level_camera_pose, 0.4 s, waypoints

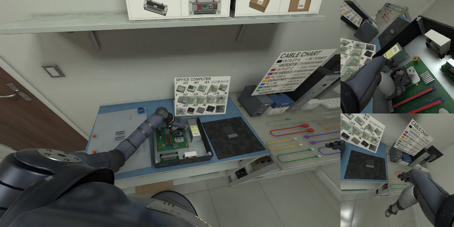R 513 354 107, 0 100 0, 37 0 93, 96, tips 15 -12 123, 21 106 124, 4 106 125, -13 107 122, -28 104 102. L 56 663 400, -1 100 1, -99 -1 -15, 53, tips 15 -13 124, 24 -81 125, 6 -81 125, -10 -43 56, -22 -42 51. Base. Camera 727, 0 76 65, 100 0 0
R628588277500600500537500593096t500500500i500500500m500500500r500500500l500500500 L514666350499600501401499485053t500500500i500500500m500500500r500500500l500500500 B500500500

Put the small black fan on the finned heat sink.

L514666350499600501401499485039t500496500i500502500m500502500r500501500
